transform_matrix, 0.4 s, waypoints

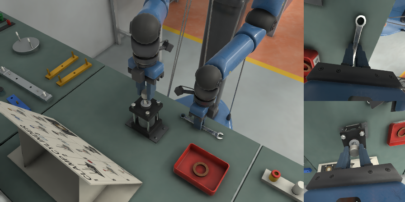R 544 39 1026, 3 0 -100, 0 100 0, 27. L 432 188 863, 0 1 -100, -100 1 0, 13. Base. Camera 977 389 1599, -54 -41 -74, -59 80 -1
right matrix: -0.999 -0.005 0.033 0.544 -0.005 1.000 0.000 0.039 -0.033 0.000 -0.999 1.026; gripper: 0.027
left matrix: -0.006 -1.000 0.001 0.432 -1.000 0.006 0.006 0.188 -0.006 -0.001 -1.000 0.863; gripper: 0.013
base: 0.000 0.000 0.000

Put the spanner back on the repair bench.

right matrix: -0.999 -0.005 0.034 0.545 -0.005 1.000 0.000 0.039 -0.034 0.000 -0.999 1.015; gripper: 0.000
left matrix: -0.006 -1.000 0.001 0.432 -1.000 0.006 0.005 0.188 -0.005 -0.001 -1.000 0.862; gripper: 0.051
